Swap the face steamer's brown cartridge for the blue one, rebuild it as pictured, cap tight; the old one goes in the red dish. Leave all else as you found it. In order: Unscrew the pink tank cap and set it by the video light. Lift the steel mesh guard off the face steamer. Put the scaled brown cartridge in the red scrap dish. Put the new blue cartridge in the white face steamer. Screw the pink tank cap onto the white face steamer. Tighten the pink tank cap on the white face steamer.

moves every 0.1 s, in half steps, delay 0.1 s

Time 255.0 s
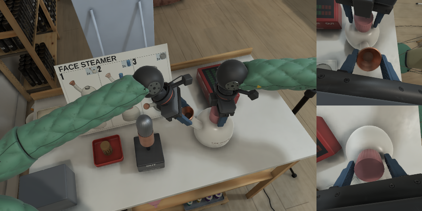C555 R548676364500600500517500402070e671609339 L520661355558582501502500400051e387628281

R503498497500438500500
R501498497500466500500
hold
hold
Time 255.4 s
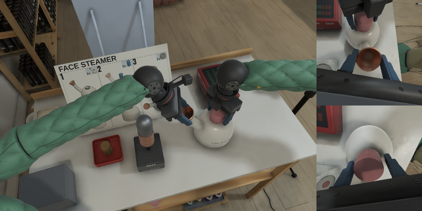C555 R548676364500600500561500421070e672614341 L520661355558582501502500400051e387628281

R504498498500502500460
R504498498500502500460
R503498497500500500460
R501496497501500502460
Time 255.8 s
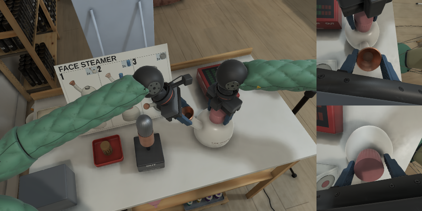C555 R548676364500600500561500421057e672614341 L520661355558582501502500400051e387628281

R503496497501504502490
R503498497500522500490e494496501
R503498497500546500490
R501498497501574502500e490476493
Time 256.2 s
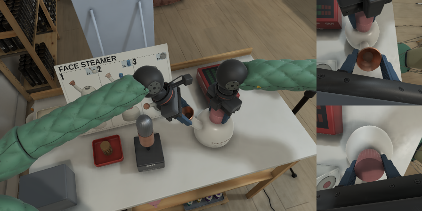C555 R548676364500600500556500417055e672613341 L520661355558582500501500400051e387628281

R501498497501594502500
R501498497500606500500
R501498497500606500500e486468489
R501498497501608502500
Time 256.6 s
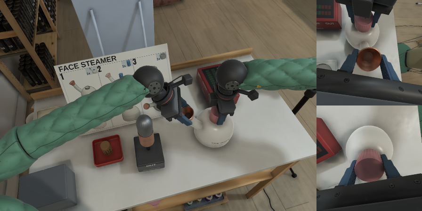C555 R548676364500600500496500400055e671606338 L520661355557582500501499400051e387628282

R502498499500608500500e483462486
R502498499500608500500
R502498499500608500500
R503498501502608499500e477458484
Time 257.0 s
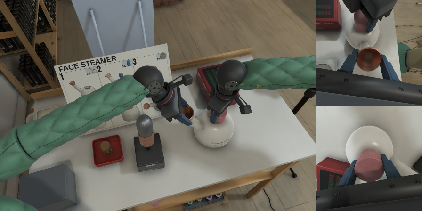C555 R548676364500600500419500441055e668595333 L520661355557582500502499400051e387628282

R503498501502608499500
R503498501500608500500e472452477
R504498500500606500500
R504498500502606499500
